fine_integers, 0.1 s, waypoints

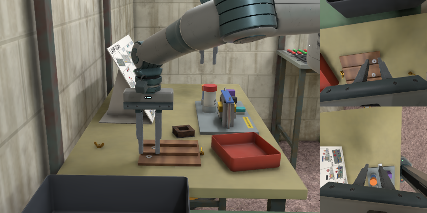R 425 -401 168, 0 0 -100, -97 23 0, 39. L 631 219 37, 0 0 -100, 100 1 0, 34. Base. Camera 562 1195 454, 4 -96 -29, -100 -4 0
42505,-40071,16822,19453,-24655,49,3946,63104,21899,3689,-22145,-22279,-15,3363,0,0,0

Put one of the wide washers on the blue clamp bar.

42484,-40135,16814,19461,-24676,-68,3946,63343,21851,1978,-22307,-22168,-21,3363,8,1,7
